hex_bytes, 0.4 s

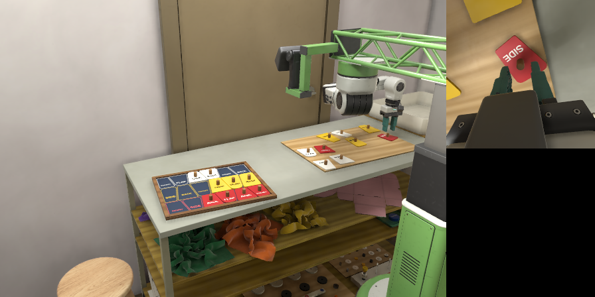R 824 704 1848, 0 100 0, 98 0 22, 33. Base. Camera 762, -1 39 92, 100 3 0

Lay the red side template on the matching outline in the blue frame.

8047FE858800800800A56800800800
